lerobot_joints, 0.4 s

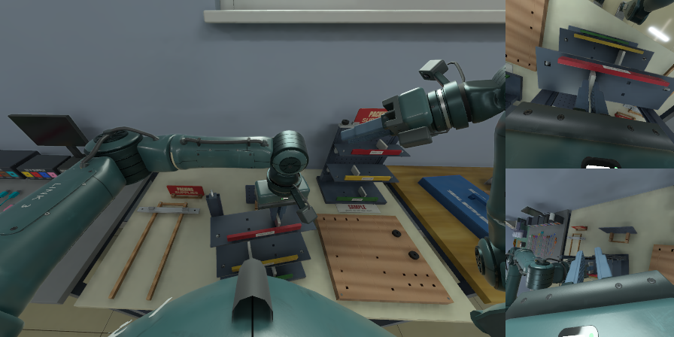R joints 42 45 0 125 86 -98 40, 426 -209 449, 46 61 -64, 35 -79 -50, 20. L joints 83 5 -87 100 82 -94 -76, 363 -62 252, 4 1 -100, -17 99 0, 6. Torso joints 494. Base. Head 0 42. Camera 113 0 640, 74 0 -67, 0 -100 0
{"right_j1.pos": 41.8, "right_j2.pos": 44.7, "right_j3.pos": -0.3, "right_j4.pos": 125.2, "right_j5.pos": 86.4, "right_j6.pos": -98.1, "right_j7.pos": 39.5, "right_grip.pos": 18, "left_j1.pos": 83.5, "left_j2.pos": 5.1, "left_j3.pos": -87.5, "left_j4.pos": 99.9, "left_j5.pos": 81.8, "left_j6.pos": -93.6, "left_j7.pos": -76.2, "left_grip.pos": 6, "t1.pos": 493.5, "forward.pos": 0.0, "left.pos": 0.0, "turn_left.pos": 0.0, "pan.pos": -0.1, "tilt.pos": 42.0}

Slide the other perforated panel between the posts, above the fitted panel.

{"right_j1.pos": 41.8, "right_j2.pos": 44.7, "right_j3.pos": -0.3, "right_j4.pos": 125.3, "right_j5.pos": 86.3, "right_j6.pos": -98.1, "right_j7.pos": 39.5, "right_grip.pos": 18, "left_j1.pos": 83.5, "left_j2.pos": 5.1, "left_j3.pos": -87.5, "left_j4.pos": 99.8, "left_j5.pos": 81.8, "left_j6.pos": -93.5, "left_j7.pos": -76.3, "left_grip.pos": 19, "t1.pos": 493.6, "forward.pos": -0.1, "left.pos": 0.0, "turn_left.pos": 0.0, "pan.pos": -0.1, "tilt.pos": 42.0}
